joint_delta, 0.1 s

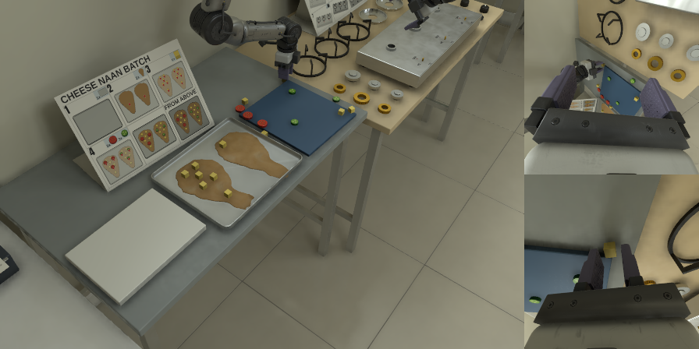R joints 4 26 -104 99 -3 -73 61, -17 -80 36, 0 0 -100, -68 73 0, 29. L joints 11 64 -55 129 87 -84 -12, 156 247 292, -64 -31 -71, 64 30 -71, 94. Torso joints 687. Base. Camera 1310 -779 1065, -63 29 -72, 41 91 1

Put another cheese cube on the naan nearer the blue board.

R500495500479502516502500 L500500500500501500500500
